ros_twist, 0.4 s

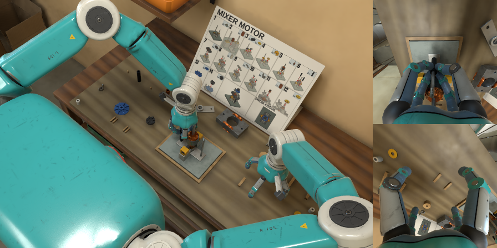R 436 -308 121, 1 0 -100, 9 100 0, 114, tips 0 -64 123, 64 0 123, 0 64 123, -64 0 123. L 416 -12 98, -1 0 -100, 71 71 -1, 8, tips 0 10 122, 12 0 122, 0 -12 122, -9 0 123. Base. Camera -55 -352 1034, 45 31 -84, 64 -77 6

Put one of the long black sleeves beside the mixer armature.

right_twist: {linear: {x: 0.001, y: 0.000, z: 0.000}, angular: {x: 0.00, y: 0.00, z: 0.00}}
right_gripper: {position: 0.115}
right_thumb: {thumb_x: 0.000, thumb_y: 0.000, thumb_z: 0.000}
right_index: {index_x: 0.000, index_y: 0.000, index_z: 0.000}
right_middle: {middle_x: 0.000, middle_y: 0.000, middle_z: 0.000}
right_ring: {ring_x: 0.000, ring_y: 0.000, ring_z: 0.000}
left_twist: {linear: {x: -0.002, y: 0.000, z: -0.005}, angular: {x: 0.00, y: 0.00, z: 0.00}}
left_gripper: {position: 0.000}
left_thumb: {thumb_x: 0.000, thumb_y: 0.000, thumb_z: 0.000}
left_index: {index_x: 0.000, index_y: 0.000, index_z: 0.000}
left_middle: {middle_x: 0.000, middle_y: 0.000, middle_z: 0.000}
left_ring: {ring_x: 0.000, ring_y: 0.000, ring_z: 0.000}
cmd_vel: {linear: {x: 0.000, y: 0.000}, angular: {z: 0.000}}
